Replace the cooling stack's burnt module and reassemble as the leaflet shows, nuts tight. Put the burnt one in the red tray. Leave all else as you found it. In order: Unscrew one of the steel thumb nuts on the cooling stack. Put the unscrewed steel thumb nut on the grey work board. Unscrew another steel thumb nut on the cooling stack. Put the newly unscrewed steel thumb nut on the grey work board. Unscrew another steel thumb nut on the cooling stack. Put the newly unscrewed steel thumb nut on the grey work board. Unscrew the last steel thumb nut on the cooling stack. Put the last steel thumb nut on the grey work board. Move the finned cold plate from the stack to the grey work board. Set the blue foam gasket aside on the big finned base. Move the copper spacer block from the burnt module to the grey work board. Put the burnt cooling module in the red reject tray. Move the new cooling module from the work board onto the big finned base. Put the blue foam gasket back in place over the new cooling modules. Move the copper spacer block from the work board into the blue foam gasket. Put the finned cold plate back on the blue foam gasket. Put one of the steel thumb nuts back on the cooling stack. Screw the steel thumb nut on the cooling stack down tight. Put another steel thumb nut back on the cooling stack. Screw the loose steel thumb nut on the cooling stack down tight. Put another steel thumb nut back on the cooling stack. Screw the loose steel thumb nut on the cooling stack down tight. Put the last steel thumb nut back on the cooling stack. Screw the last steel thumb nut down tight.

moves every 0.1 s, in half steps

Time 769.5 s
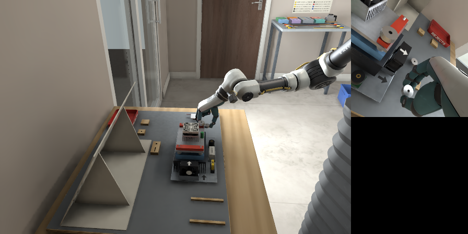C531 R532650473501600500400501509016t515532624i523562625m506562625r490543556l478542551e636595475

R510548500
R506522499
R502504498i499495499
hold
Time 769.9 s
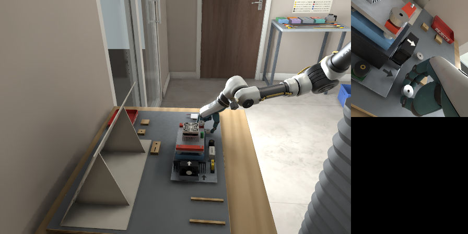C531 R533655473500600500400500510016t515531624i524562625m506562625r490543556l478542551e637597472

hold
hold
hold
R498496498
hold
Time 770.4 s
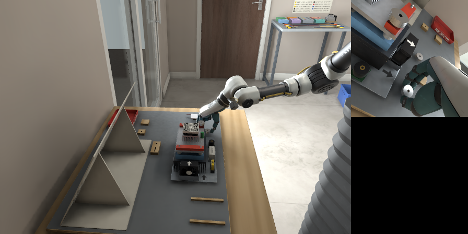C531 R533655473500600500400500510016t515531624i524562625m506562625r490543556l478542551e637597472

R498496498
R500496498
hold
hold
R502500498
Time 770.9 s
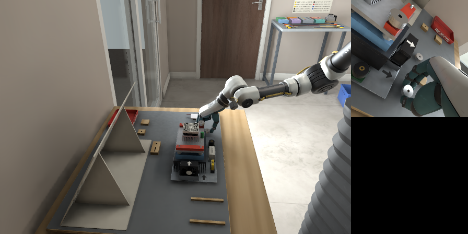C531 R532654473500600500400500510016t515531624i524562625m506562625r490543556l478542551e637597472

R502506498
R502508498
R500506498
R500504498
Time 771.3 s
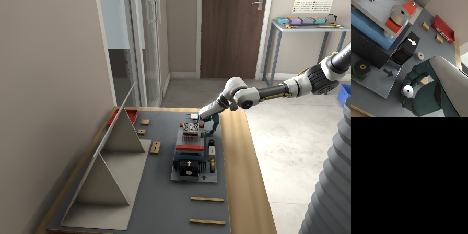C531 R532656473500600500400500510016t515531624i524562625m506562625r490543556l478542551e637598471

R500496498t501511497i499494498m500496499
hold
hold
hold
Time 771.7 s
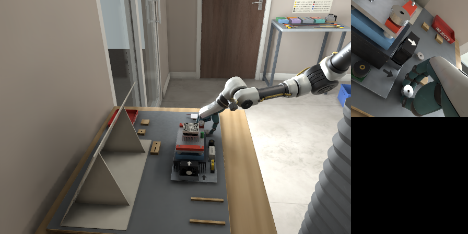C531 R532656473500600500400500510015t514531624i524562625m506562625r490543556l478542551e636598471

R502498498
hold
Rt501507498i499496499m500497499
Rt500502500i500499500m500499500
Rt500498500i500502500m500502500
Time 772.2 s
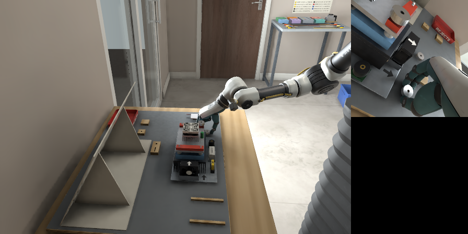C531 R532656473500600500400500510016t514531624i524563625m506562625r490543556l478542551e637598471

Rt500496500i500504500m500504500
Rt500494500i500505500m500507500r500500501l500500501
Rt500494500i500505500m500507500r500500503l500498504
Rt501494500i500503500m500505500r500497505l500499503
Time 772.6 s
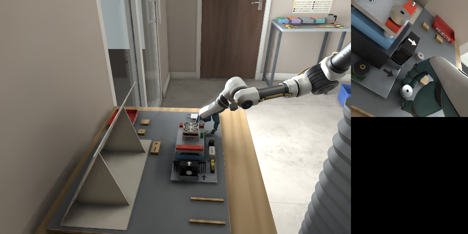C531 R532656473500600500400500510026t514527624i524568625m506568625r490543557l478541552e637598471

Rr500498506l500499504
Rt501497500r500499503
R500496498t500501500r500500506l501499505
R500490498t500506500i499498500m500498500r500500504
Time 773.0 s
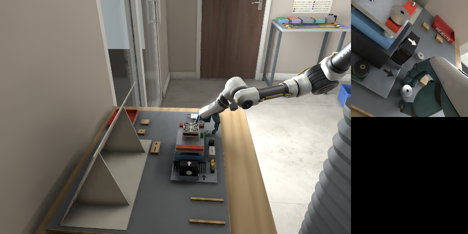C531 R532656473500600500400500510031t515523624i524569625m506570625r490540564l478540557e637598471

R500468498t501512498i499495499m500495499r500500501l501499501
R495442497t501514497i499494499m500493498r500500497l501500498
R485418495t500497500i500502500m500501500r500500501l500500501
R471402489t499492502
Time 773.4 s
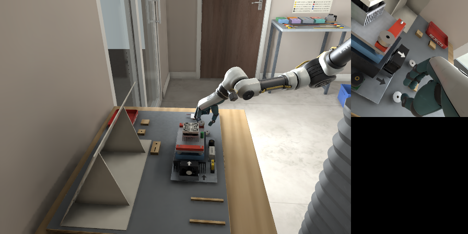C531 R530643472500600500400500510019t516532623i523566625m506566624r490540564l479539558e636594476

R462394483r500500502l500500502
R462398471r500500501
R470410451
R480428433
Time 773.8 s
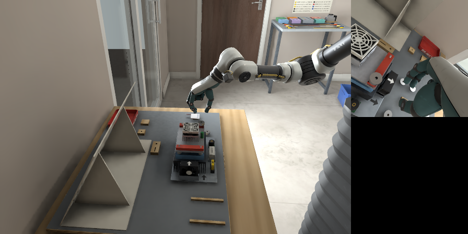C531 R523624465500600500400500510029t515525625i523569625m506569625r490540566l479539559e627591477

R492450418
R500474420
R503500442
R502514467
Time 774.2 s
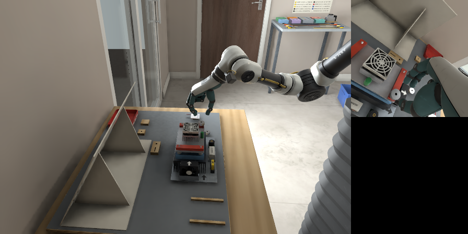C531 R523619452500600500400500510029t515525625i523569625m506569625r490540566l479539559e621600462

R502512487
hold
hold
hold
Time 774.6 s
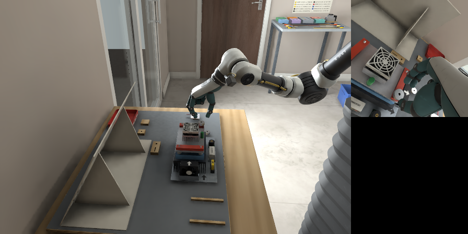C531 R523621451500600500400500510029t515525625i523569625m506569625r490540566l479539559e621602460

hold
hold
R501498496
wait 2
R502516498
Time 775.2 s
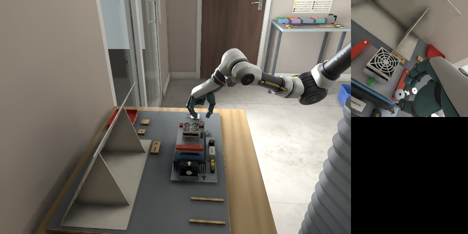C531 R523621451500600500400500510029t515525625i523569625m506569625r490540566l479539559e621602459

R502534498
R502538498
R502526498
R502514498
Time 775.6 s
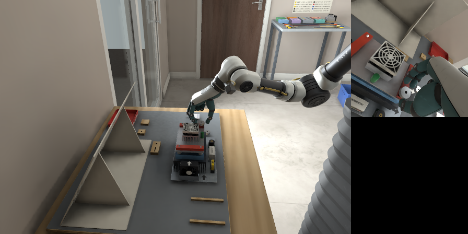C531 R523628451500600500400500510029t515525625i523569625m506569625r490540566l479539559e623603457

hold
hold
hold
Rt500507500i500491501m500491501
hold
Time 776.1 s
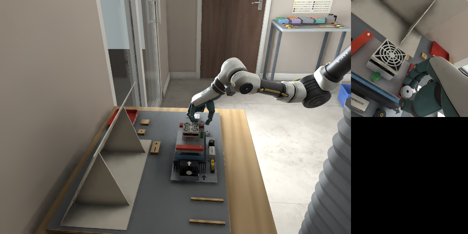C531 R523629451500600500400500510022t515528625i524565626m506565626r490540566l479539559e624604457

R500496498500498500500i500495500m500495500
R500496500500496500500t500502499i500498499m500498499
R502496500500494500500t501507498i500496499m500497498r500500499
R502496498500488500500t501513496i499493498m500494497r500500497l500500497
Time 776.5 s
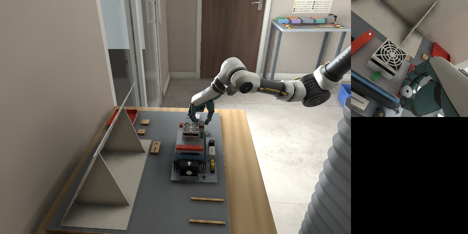C531 R523629451500600500400500506017t515530624i524562626m507562625r490540566l479539559e624603458

R500496498500454500500t501515495i499492497m499493497
R500496498500418500500r500500497l501500497
R502496500500402500500t501515496i499493498r500500497l501501498
R502494500500402500500m500494498l501501498
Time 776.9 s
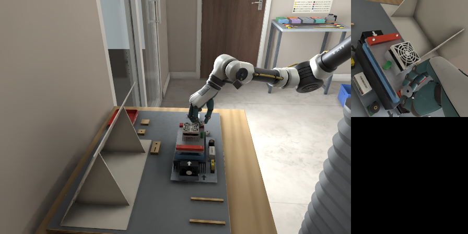C531 R523629451501600501412501452015t516531624i524562625m506561625r490540562l479540555e622595470

R500494498498432502500t500514496i498491498r500500497l500500498
R499494496498470502500r500500497l500500498
hold
Rt499513496i499492497m500496498r500501497l500501498
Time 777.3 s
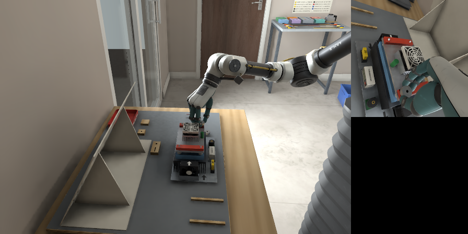C531 R523629451500600501425500434015t516531624i524562626m506560625r491540559l479540553e619591474

Rt499508498i499494498m500498499
R502496498500502500500t500504499i500498499m500499499r499500500l500500499
R502496498500506500500t501500500i500501500m500501500r500499502l500499501
R502496498500534500500t501498500i500503500m500503500
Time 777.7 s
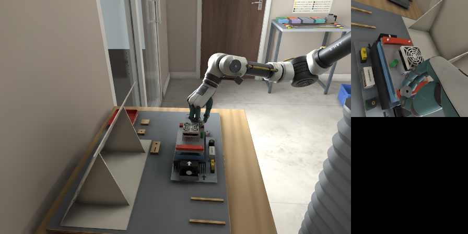C531 R523629451500600500424500435017t516530625i524562626m506562625r490540558l479540552e619591474

R502496498500570500500t500497500i500504500m500503500
R502498498500594500500
R502498498500602500500
R502498498502608500500t500501500i500501500m500502500r500500502l500500503
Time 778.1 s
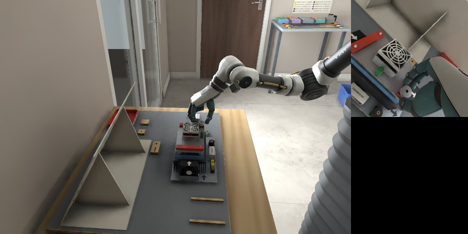C531 R523629451500600499401500489023t516527625i524566626m506564625r491540559l478540553e624600464

R500498498502608500500
R499498496502608500500t499501500r499501504
R502498498502608500500r499501504l500500502
R502498498502608498500
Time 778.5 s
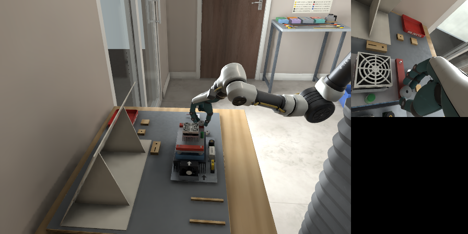C531 R523629451500600499427500569024t515528625i524567626m506566625r490540564l478540557e619608439

R502498498502608498500i500499500r500500502l500500502
R502496498504606497500r500500502
R502496498504606499500
R502496498502580500500l501500501
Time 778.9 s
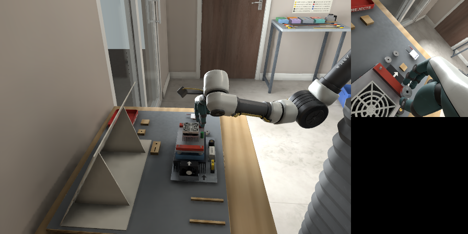C531 R523629451499600500493500600023t515528625i524566626m506566625r490540566l478540558e604603425

R502496498502540500500
R504496499502512498500
Rl500499501
Rt500502500i500498500m500499500
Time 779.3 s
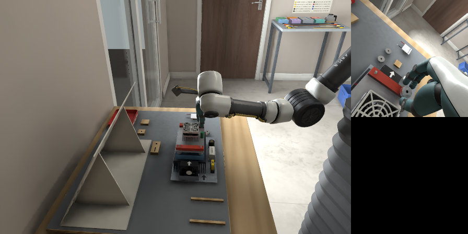C531 R523629451500600500504500600023t515528625i524566626m506566625r490541566l479539559e600601423

R502496498500498500500t500506500i500494500m500495500
R502496498500496500500
R502498498500496500500t500501500m500495500
R502498500500494500500t501504499i499497499m500500499
